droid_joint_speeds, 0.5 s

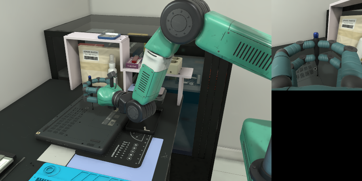R joints -76 64 100 12 -74 87, 286 698 906, 43 90 0, 90 -43 0, 5, tips 19 -11 130, 18 10 130, -18 10 130, -18 -11 129. Torso joints 758. Camera -444 314 1280, 87 24 -44, 27 -96 0

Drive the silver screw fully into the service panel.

[-0.28, 0.09, -0.35, 1.02, 0.07, -0.43, 1.00, 0.000, 0.000, 0.000, 0.000, 0.000, 0.000, 0.000, 0.000, 0.000, 0.000, 0.000, 0.000, 0.000]
